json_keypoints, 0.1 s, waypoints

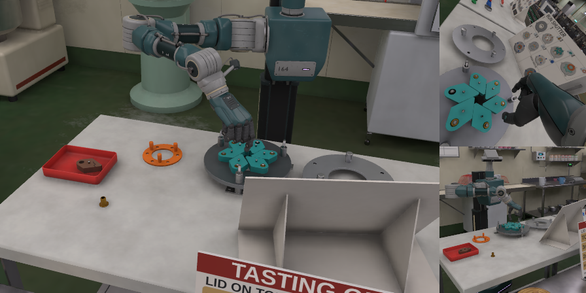R 496 -182 126, -3 2 -100, 67 75 -1, 34, tips 15 13 124, 15 80 125, 6 44 74, -10 40 66, -22 39 60. Base. Camera 1481 -227 718, -85 0 -52, -1 100 2
{"arm": {"points": [499.9, -183.9, 245.4, 478.0, -201.8, 125.7, 514.1, -161.3, 125.3], "thumb": [14.8, 12.8, 124.5], "index": [14.6, 80.2, 125.3], "middle": [6.1, 44.0, 73.8], "ring": [-9.9, 40.4, 65.8], "little": [-21.6, 38.7, 59.9]}, "base": [0.0, 0.0, 0.000]}

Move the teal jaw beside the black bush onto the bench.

{"arm": {"points": [499.5, -183.9, 245.8, 477.6, -201.8, 126.1, 513.7, -161.3, 125.7], "thumb": [14.8, 11.5, 124.5], "index": [14.6, 79.6, 125.3], "middle": [6.1, 44.1, 73.6], "ring": [-10.0, 40.3, 65.6], "little": [-21.4, 38.6, 59.9]}, "base": [-12.4, 3.6, -0.163]}
